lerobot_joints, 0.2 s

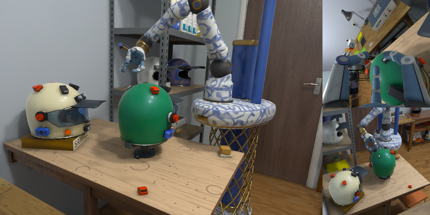R joints 0 29 -58 116 88 86 48, 512 -173 387, 73 48 -48, -40 -28 -87, 38, tips 0 -27 147, 24 14 147, -23 14 147. Torso joints 588. Base. Camera 1075 670 429, -66 -72 -21, -74 67 5
{"j1.pos": 0.4, "j2.pos": 29.4, "j3.pos": -58.1, "j4.pos": 116.2, "j5.pos": 88.0, "j6.pos": 85.8, "j7.pos": 47.5, "grip.pos": 27, "thumb_x.pos": 0.0, "thumb_y.pos": -27.2, "thumb_z.pos": 146.5, "index_x.pos": 23.6, "index_y.pos": 13.8, "index_z.pos": 146.5, "middle_x.pos": -23.4, "middle_y.pos": 13.6, "middle_z.pos": 146.8, "t1.pos": 588.5, "forward.pos": 0.0, "left.pos": 0.0, "turn_left.pos": 0.0}

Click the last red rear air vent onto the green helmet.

{"j1.pos": 0.3, "j2.pos": 29.5, "j3.pos": -58.0, "j4.pos": 116.0, "j5.pos": 88.1, "j6.pos": 85.7, "j7.pos": 47.6, "grip.pos": 27, "thumb_x.pos": 0.0, "thumb_y.pos": -27.1, "thumb_z.pos": 146.4, "index_x.pos": 22.9, "index_y.pos": 13.4, "index_z.pos": 146.5, "middle_x.pos": -22.6, "middle_y.pos": 13.2, "middle_z.pos": 146.8, "t1.pos": 588.5, "forward.pos": 0.3, "left.pos": 0.0, "turn_left.pos": 0.0}
